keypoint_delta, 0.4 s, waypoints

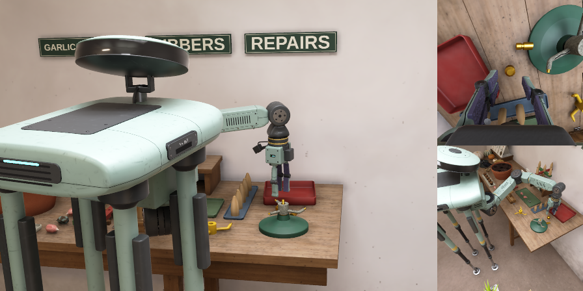R 168 640 1816, 0 100 0, -50 0 -87, 47. Base. Camera 720, -1 26 97, 100 4 0

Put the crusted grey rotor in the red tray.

R500442451502499500499499501 B500500500
